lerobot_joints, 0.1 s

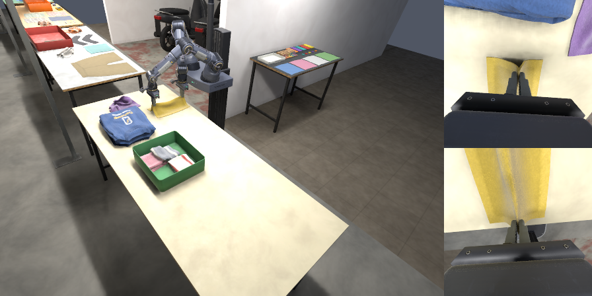R joints -53 65 -4 93 -17 42 63, 336 139 76, 0 -7 -100, 4 -100 7, 5. L joints -6 60 -6 71 -14 51 15, 592 150 80, 0 -7 -100, 4 -100 7, 5. Torso joints 576. Base. Camera 1264 1683 1045, -52 -56 -64, -77 63 8
{"right_j1.pos": -52.6, "right_j2.pos": 65.3, "right_j3.pos": -3.9, "right_j4.pos": 92.7, "right_j5.pos": -17.5, "right_j6.pos": 42.0, "right_j7.pos": 63.0, "right_grip.pos": 4, "left_j1.pos": -6.0, "left_j2.pos": 60.0, "left_j3.pos": -5.7, "left_j4.pos": 70.8, "left_j5.pos": -14.2, "left_j6.pos": 50.8, "left_j7.pos": 14.5, "left_grip.pos": 4, "t1.pos": 576.0, "forward.pos": 0.0, "left.pos": 0.0, "turn_left.pos": 0.0}

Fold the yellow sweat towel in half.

{"right_j1.pos": -53.9, "right_j2.pos": 63.1, "right_j3.pos": -4.5, "right_j4.pos": 92.0, "right_j5.pos": -17.2, "right_j6.pos": 47.7, "right_j7.pos": 63.3, "right_grip.pos": 0, "left_j1.pos": -5.3, "left_j2.pos": 57.6, "left_j3.pos": -3.6, "left_j4.pos": 71.2, "left_j5.pos": -12.5, "left_j6.pos": 52.6, "left_j7.pos": 12.9, "left_grip.pos": 3, "t1.pos": 576.0, "forward.pos": 0.0, "left.pos": -0.1, "turn_left.pos": 0.0}
